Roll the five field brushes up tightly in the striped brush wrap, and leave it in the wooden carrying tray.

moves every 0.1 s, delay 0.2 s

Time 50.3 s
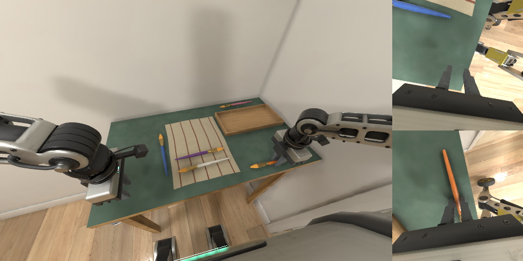C549 R577619312500600500520500402011e624535266 L449601280500600500527500404027e387513264 E488548

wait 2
R500491500
R500476500
R491467500
R477468501
R463478502500499500500
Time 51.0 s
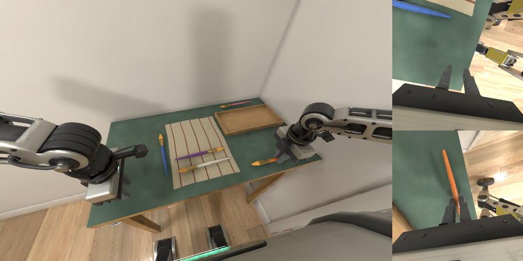C549 R574608312500600500520500402010e624533264 L449601280500600500527500404027e387513265 E488548

R455491502500498500500e486510536
R451498502500498500500e480512542
R450500502e475511544
R449501501500499500500
R450500502
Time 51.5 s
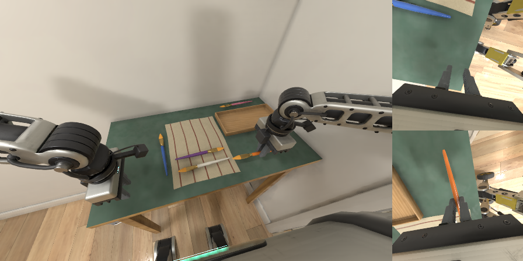C549 R549604313501600500523500403010e616538283 L449600280500600500527500404027e387513264 E488548

R450500502500498501500
R450500502
R450500502
R450500502500499500500
R453504502500498500500
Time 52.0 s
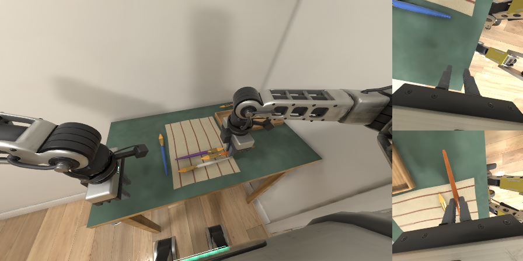C549 R521604314500600500525500403010e595545303 L449600280500600500527500404027e387513264 E488548

R458511502e460507518
R470519501501499501500
R485525501
R496525500
R500521500
